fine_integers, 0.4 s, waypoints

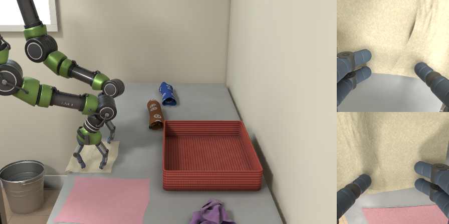R 399 -112 823, 4 0 -100, 100 -1 4, 52, tips 0 -35 146, 12 34 147, -12 34 147. L 400 105 823, 4 0 -100, -100 1 -4, 52, tips 0 35 146, 12 -34 147, -12 -34 147. Base. Camera 677 -1503 1587, 0 93 -37, 100 0 0
39854,-11167,82300,22162,21909,486,5205,0,-3522,14592,1151,3371,14657,-1151,3416,14679,39999,10475,82330,-21870,22156,-351,5204,0,3533,14575,1151,-3382,14681,-1152,-3379,14666,0,0,0

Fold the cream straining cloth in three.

40648,-11170,82338,22149,21898,512,6066,0,-3963,14591,1152,3825,14658,-1151,3848,14679,40756,10454,82290,-21863,22154,-355,5989,0,3891,14574,1151,-3835,14681,-1152,-3847,14667,-6,-8,0
